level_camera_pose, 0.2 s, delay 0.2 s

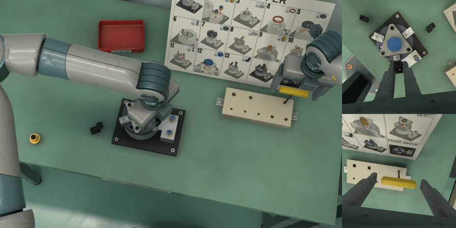R 348 1209 476, -2 100 2, 98 2 -19, 105. L -30 1174 380, 0 100 0, 66 0 75, 18. Base. Camera 1328, 1 95 32, 100 -1 0
R587802369498600502598502481105 L493793345500600500566500575018 B500500500

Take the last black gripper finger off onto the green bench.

R587806369498600502598503481105 L515793341500600500566500575000
